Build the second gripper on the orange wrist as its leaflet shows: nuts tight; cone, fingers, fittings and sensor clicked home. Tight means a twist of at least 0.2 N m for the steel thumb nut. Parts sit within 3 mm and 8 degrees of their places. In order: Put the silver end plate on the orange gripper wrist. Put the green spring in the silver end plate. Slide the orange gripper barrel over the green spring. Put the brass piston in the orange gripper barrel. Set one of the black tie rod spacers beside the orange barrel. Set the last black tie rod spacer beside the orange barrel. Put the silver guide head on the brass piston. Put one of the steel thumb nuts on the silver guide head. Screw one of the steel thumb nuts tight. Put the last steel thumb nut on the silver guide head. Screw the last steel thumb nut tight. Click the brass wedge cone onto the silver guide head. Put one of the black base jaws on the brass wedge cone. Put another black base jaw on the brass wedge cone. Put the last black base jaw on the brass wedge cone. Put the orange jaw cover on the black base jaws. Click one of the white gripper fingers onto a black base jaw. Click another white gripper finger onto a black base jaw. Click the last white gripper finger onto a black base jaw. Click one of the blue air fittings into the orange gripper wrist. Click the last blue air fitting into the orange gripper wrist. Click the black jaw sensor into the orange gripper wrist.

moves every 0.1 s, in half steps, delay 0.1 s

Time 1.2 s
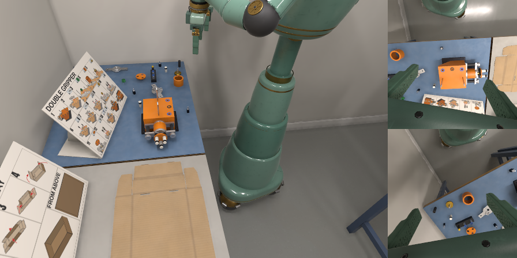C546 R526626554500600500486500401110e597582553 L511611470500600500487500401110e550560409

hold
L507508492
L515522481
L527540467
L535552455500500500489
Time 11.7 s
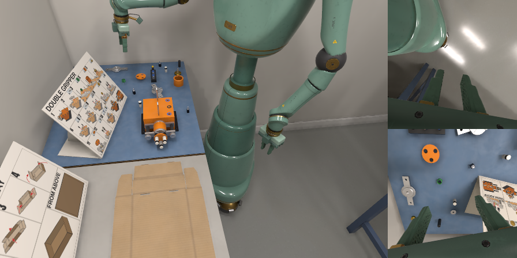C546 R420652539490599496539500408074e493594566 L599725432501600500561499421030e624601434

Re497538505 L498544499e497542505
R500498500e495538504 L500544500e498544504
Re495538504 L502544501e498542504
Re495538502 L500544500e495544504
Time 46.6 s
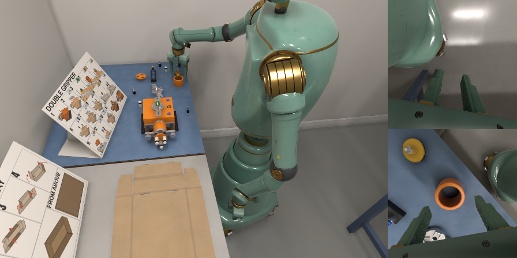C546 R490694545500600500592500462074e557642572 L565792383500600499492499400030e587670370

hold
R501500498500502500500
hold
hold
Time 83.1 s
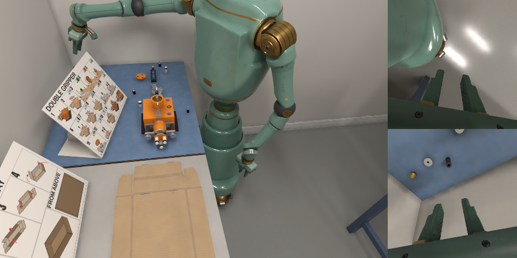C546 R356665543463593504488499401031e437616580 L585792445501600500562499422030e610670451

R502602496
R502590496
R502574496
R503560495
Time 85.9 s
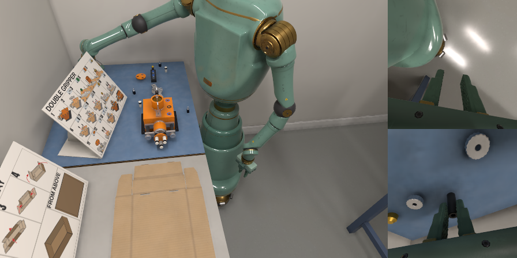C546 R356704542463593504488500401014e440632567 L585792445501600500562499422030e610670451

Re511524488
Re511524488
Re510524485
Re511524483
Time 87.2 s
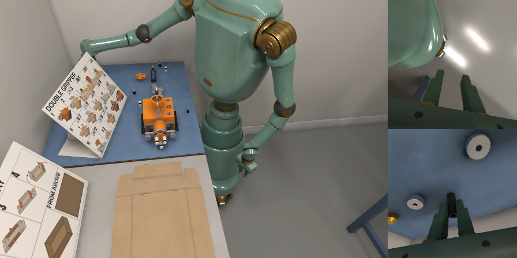C546 R356705542463593504488500401014e445642560 L585792445501600500562499422030e610670451

R525446500500496500500e520518531
R552446501500490500500
R581456501500480500500
R607468499501472498500
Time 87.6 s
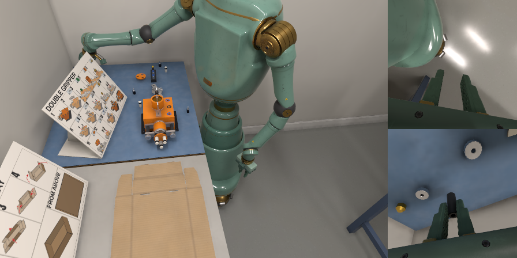C546 R361694542462592503491500400014e449646568 L585792445501600500562499422030e610670451

R620474492501464498500
R624474485501460498500
R622472473501456498500
R617472456500454496500
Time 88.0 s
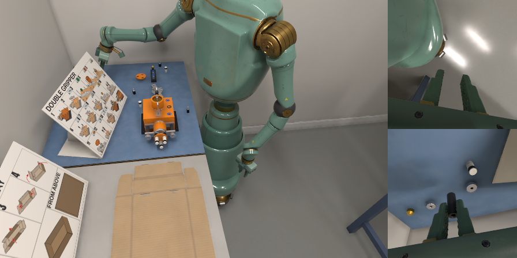C546 R386687540461592494516500401014e463651586 L585792445500600500562499422030e610670451

R609472436500450496500
R600470424501450498500
R593468412501448498500e489500492
R586468403499446497500e477504472
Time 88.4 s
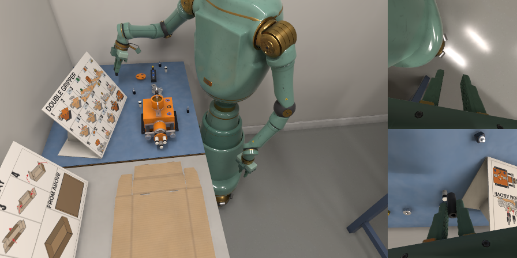C546 R409681528466592482549501413014e469649594 L585792445501600500562499422030e610670451

R582468399499446497500e467504460
R580468398498446499500e464504449
R580468398498446499500e462506436
R582466399499448497500e462506423
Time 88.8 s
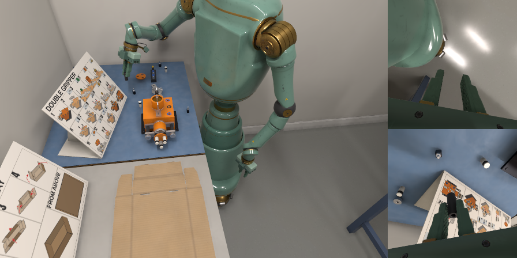C546 R427674507476593471579501439014e462650586 L585792445501600500562499422030e610670451

R583466397501448498500e463506412
R582466399500450500500e465502404
R581466401498452499500e470500400
R579468404498456499500e476496396
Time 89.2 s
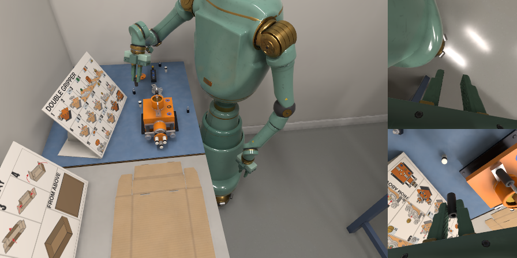C546 R444667486489593465596501472014e455651568 L585792445501600500562499422030e610670451

R575470411498460499500e484492398
R569472419499466497500e492488405
R560474428499472497500e498486415
R551478439500478500500e503488427
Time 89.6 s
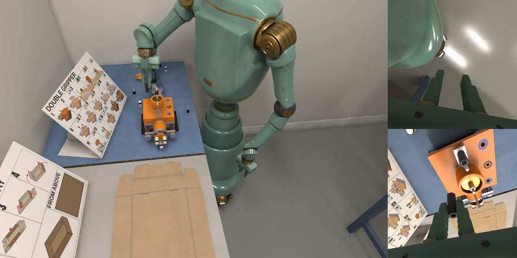C546 R460661466500593463600500501014e451650546 L585792445501600500562499422030e610670451

R544484449500484500500
R536492458498490499500
R522504471498494499500
R513514484
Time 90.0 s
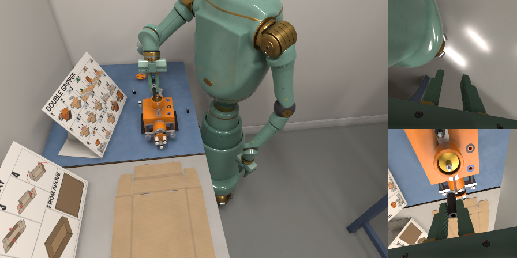C546 R470658455505593463599500514014e452647533 L585792445501600500562499422030e610670451

R507512492
hold
hold
hold
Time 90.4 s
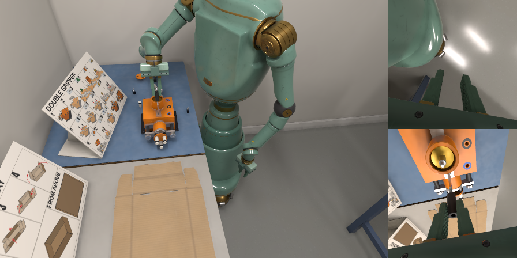C546 R471660452506593463599500515014e454649531 L585792445501600500562499422030e610670451

R499500502
R499502502
R500506500498502499500
R502510501
R502510501
R500510500e512512502
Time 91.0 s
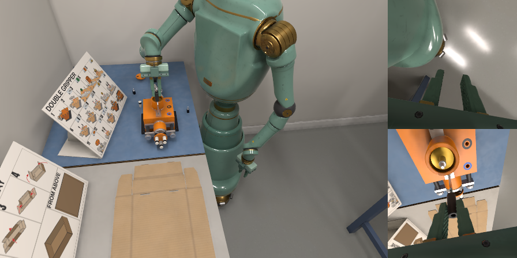C546 R471661453506592462599500514014e455650532 L585792445501600500562499422030e610670451

R500512500e513512500
R500512500e511510501
R500512500
R500510500
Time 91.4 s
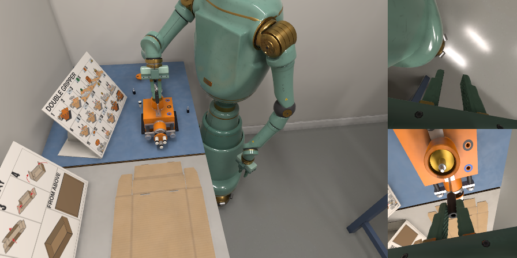C546 R471664453506592462599500514014e457653532 L585792445500600500562500422030e610670451

R501510503
R501510503
R500512500
R499512502
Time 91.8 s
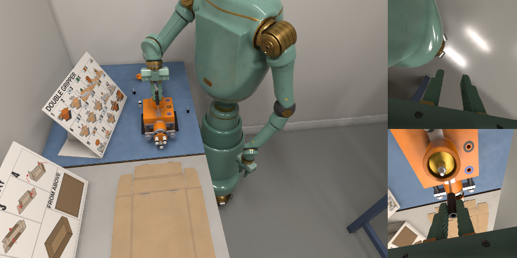C546 R471666453506592462599500514014e459655533 L585792445501600500562500422030e610670451

R499512502
R499510502
R499510502
R499512502
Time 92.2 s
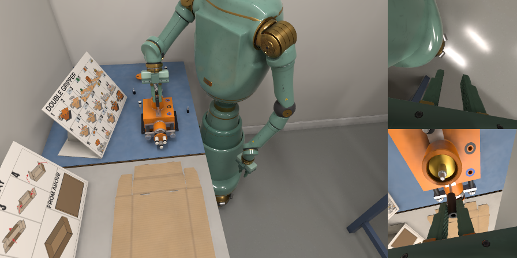C546 R471669453506592462599499514014e460656534 L585792445501600500562499422030e610670451

R499512502
R499510502
R499510502e512510499
R499512502
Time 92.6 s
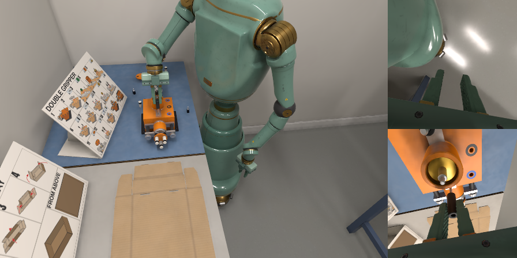C546 R471671452506592462599500514014e462657535 L585792445501600500562499422030e610670451

R499512502
R499512502
R499512502
R499512502
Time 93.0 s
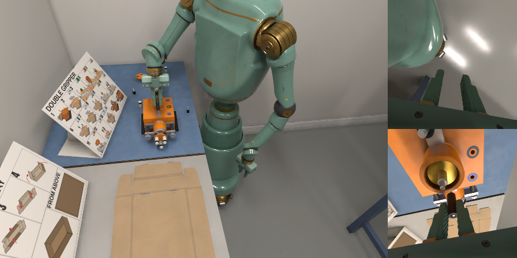C546 R471674452506592462599499514014e464659536 L585792445501600500562499422030e610670451

R499512502
R499510502
R499510502
R499512502
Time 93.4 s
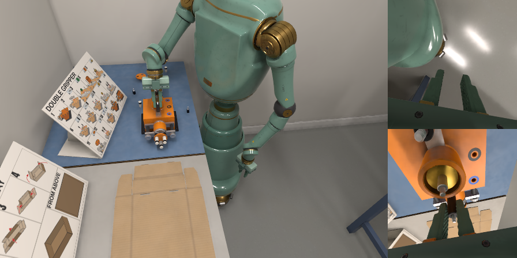C546 R471676452506592462599500514014e465660536 L585792445500600500562499422030e610670451

R499512502
R499510502
R499510502
R499508502
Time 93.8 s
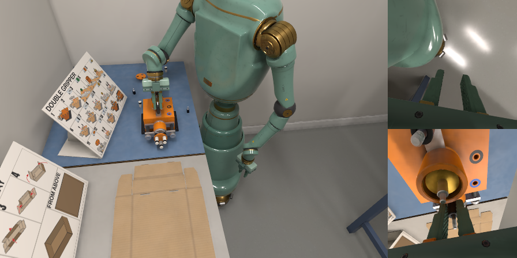C546 R471679452506592462599500514014e466661537 L585792445500600500562500422030e610670451

hold
hold
R500500500
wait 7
R500500500500500500510
R500500500500500500508
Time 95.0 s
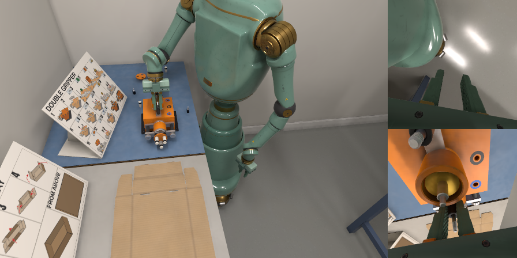C546 R471679452506592462599500514014e467662537 L585792445500600500562499422030e610670451

hold
hold
R502498501
R502482501
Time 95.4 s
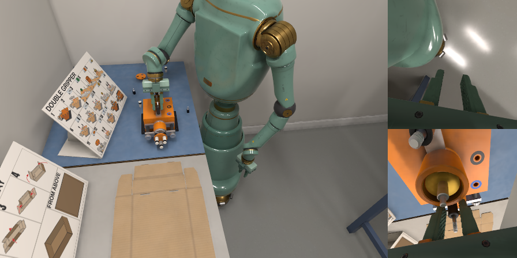C546 R471680452506592462599500514022e467662537 L585792445501600500562499422030e610670451

R499462502
R499450502
R500446500
R500452500
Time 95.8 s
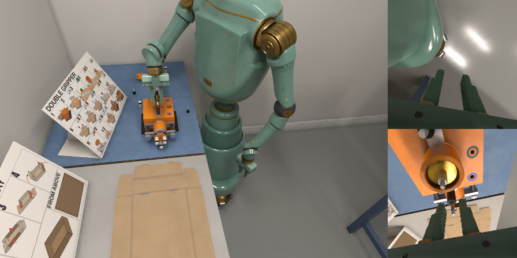C546 R471671453506592462599500514022e463659536 L585792445501600500562499422030e610670451

R500464500e481480485
R500480500
R500492500
hold
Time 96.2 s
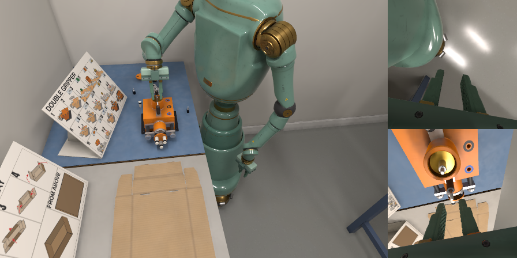C546 R471665453506592462599500514022e458654533 L585792445501600500562499422030e610670451

hold
B499501500
B493504501
B483510502
B474515503
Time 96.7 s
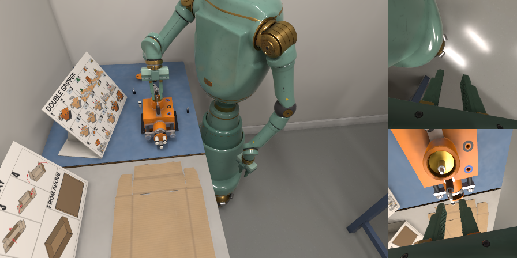C546 R472665453506592462599499514022e459654533 L586792445501600500562499422030e612670451

B468519504
B462522504
B461523504
B461523505
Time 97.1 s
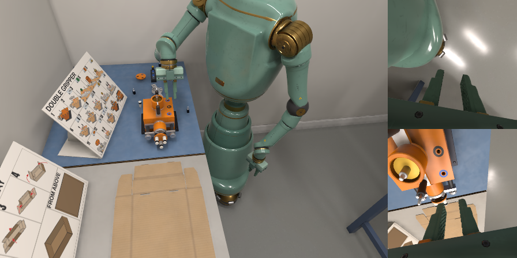C546 R489665454506592462599500515022e475654534 L602792447501600500563499422030e628670454

B464521505
B470518504
B478513502
B488507501
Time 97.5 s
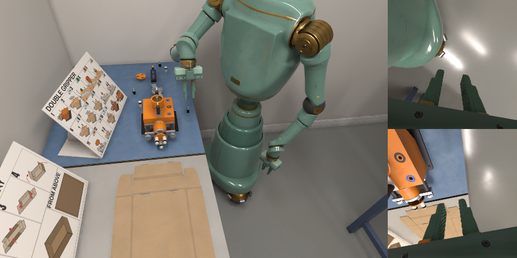C546 R508665455506592462599500517022e492654535 L621792450500600500564500423030e646670457

hold
hold
hold
hold
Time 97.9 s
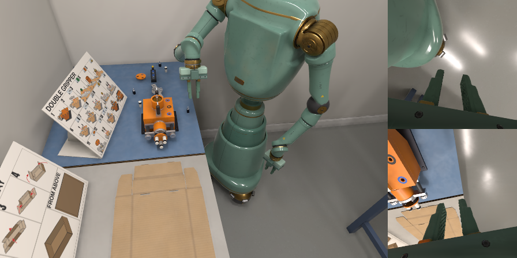C546 R511665456507592462599500517022e496654536 L625792451501600500564499423030e650670458

R488506518502502501500
R471514537504502500506
R459520555506504501500e487504554
R451526569509506500514e487502566
